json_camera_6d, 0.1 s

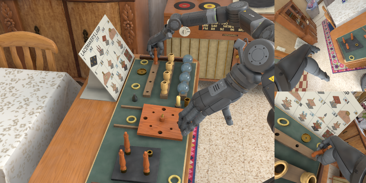R 99 -198 1730, 6 79 61, -97 -9 21, 13, tips 15 31 124, 23 60 125, 6 60 125, -9 40 60, -21 40 54. L 173 79 798, 6 79 61, 100 -7 0, 96, tips 15 12 123, 21 -106 124, 4 -106 125, -13 -107 122, -28 -104 102. Base. Camera 994, -6 -79 -61
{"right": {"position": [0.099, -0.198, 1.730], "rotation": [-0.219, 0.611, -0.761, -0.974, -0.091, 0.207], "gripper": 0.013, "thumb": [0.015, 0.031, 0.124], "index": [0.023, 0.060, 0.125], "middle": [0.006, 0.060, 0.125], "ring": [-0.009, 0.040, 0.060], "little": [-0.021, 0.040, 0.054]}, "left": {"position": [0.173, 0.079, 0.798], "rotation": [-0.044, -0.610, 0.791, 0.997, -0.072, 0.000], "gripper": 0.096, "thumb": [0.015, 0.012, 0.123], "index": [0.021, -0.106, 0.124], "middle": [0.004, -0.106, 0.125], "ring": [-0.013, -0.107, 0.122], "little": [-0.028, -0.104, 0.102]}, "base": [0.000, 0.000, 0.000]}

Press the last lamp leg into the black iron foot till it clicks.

{"right": {"position": [0.099, -0.199, 1.729], "rotation": [-0.219, 0.610, -0.761, -0.974, -0.091, 0.207], "gripper": 0.000, "thumb": [0.016, 0.047, 0.119], "index": [0.022, 0.052, 0.122], "middle": [0.006, 0.053, 0.122], "ring": [-0.009, 0.041, 0.057], "little": [-0.021, 0.040, 0.053]}, "left": {"position": [0.173, 0.079, 0.798], "rotation": [-0.045, -0.611, 0.790, 0.997, -0.073, 0.000], "gripper": 0.096, "thumb": [0.015, 0.012, 0.123], "index": [0.021, -0.106, 0.124], "middle": [0.004, -0.106, 0.125], "ring": [-0.013, -0.107, 0.122], "little": [-0.028, -0.104, 0.102]}, "base": [0.000, 0.000, 0.000]}
